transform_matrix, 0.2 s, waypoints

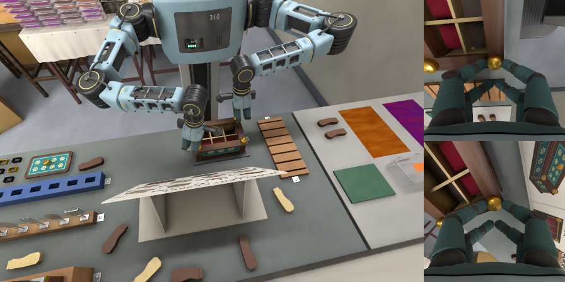R 437 -107 93, -4 -9 -100, 91 -43 0, 20, tips 18 -18 131, 19 18 131, -19 8 127, -19 -8 127. L 341 100 93, 1 10 -100, -100 10 0, 20, tips 19 18 130, 19 -18 131, -19 -7 127, -19 8 127. Base. Camera 840 -119 691, -56 11 -82, 20 98 -1
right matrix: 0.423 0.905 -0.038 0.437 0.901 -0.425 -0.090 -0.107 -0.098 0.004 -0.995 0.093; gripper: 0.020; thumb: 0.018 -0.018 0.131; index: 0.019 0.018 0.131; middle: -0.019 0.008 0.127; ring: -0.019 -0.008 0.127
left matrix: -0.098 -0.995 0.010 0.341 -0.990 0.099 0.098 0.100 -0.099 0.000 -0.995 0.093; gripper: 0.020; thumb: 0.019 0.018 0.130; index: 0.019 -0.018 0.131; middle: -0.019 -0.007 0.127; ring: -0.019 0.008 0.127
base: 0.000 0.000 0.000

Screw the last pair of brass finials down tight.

right matrix: 0.872 0.482 -0.085 0.430 0.480 -0.876 -0.051 -0.099 -0.099 0.004 -0.995 0.093; gripper: 0.006; thumb: 0.019 -0.011 0.128; index: 0.019 0.008 0.127; ring: -0.019 -0.007 0.127
left matrix: -0.655 -0.753 0.064 0.351 -0.749 0.658 0.074 0.095 -0.098 0.001 -0.995 0.093; gripper: 0.005; thumb: 0.019 0.012 0.128; index: 0.019 -0.006 0.127; ring: -0.019 0.008 0.126
